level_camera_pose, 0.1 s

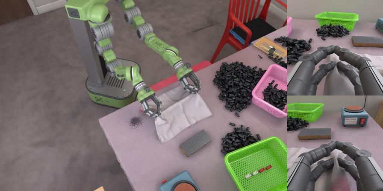R 74 984 529, 51 34 -79, -84 0 -55, 0, tips 18 -3 146, 18 5 148, -18 8 145, -18 -7 144. L 296 983 683, 55 27 -79, -82 0 -57, 0, tips 18 3 147, 18 -6 148, -18 -6 148, -18 10 148. Camera 1087, 0 84 55, 100 0 0
R518746382551534421416500445000t500500500i500500500m500500500r500500500 L574746421555527421418500443000t500500500i500500500m500500500r500500500

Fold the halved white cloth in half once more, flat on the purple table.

R517738383551534421416500445000t500533475i500452458m500460469r500540469 L572738421555526420417501444000t500466475i500548458m500547459r500449459
